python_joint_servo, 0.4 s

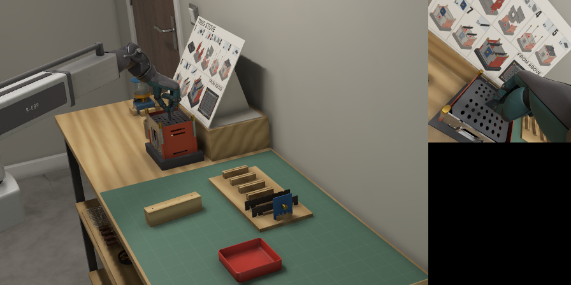R joints -16 89 195 -26 -61 46, 806 157 170, 0 0 -100, 92 -39 0, 0, tips 15 41 121, 24 53 121, 5 54 122, -8 29 64, -17 31 56. Torso joints 706. Base. Camera -549 -1551 964, 61 68 -39, 71 -69 -9
arm.servo_j([-0.279, 1.548, 0.195, -0.446, -1.064, 0.800])
arm.gripper.move(0.000)
arm.move_thumb(0.015, 0.041, 0.121)
arm.move_index(0.024, 0.053, 0.121)
arm.move_middle(0.005, 0.054, 0.122)
arm.move_ring(-0.008, 0.029, 0.064)
arm.move_little(-0.017, 0.031, 0.056)
torso.move(0.706)
base.move(0.000, 0.000, 0.000)

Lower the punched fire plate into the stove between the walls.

arm.servo_j([-0.278, 1.474, 0.198, -0.465, -0.997, 0.838])
arm.move_thumb(0.016, 0.058, 0.113)
arm.move_index(0.021, 0.044, 0.117)
arm.move_middle(0.005, 0.045, 0.117)
arm.move_ring(-0.008, 0.029, 0.063)
arm.move_little(-0.016, 0.031, 0.058)
